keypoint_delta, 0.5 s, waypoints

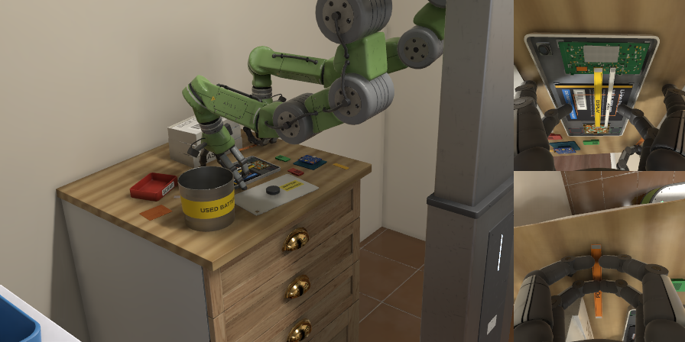R -26 729 1793, -5 100 -5, 66 0 -75, 4, tips 19 -13 130, 18 7 131, -18 6 130, -18 -6 130. L -119 720 1573, 19 96 19, -64 -2 77, 126, tips 19 90 138, 18 -90 139, -18 -47 141, -18 35 144. Base. Camera 1628, -2 41 91, 100 6 0

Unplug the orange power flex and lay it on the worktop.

R499501500497501503503501497t500499499i500504499m500505500r500494500 L503513499501504494501498494t500500500i500500500m500489501r500504502 B500500500
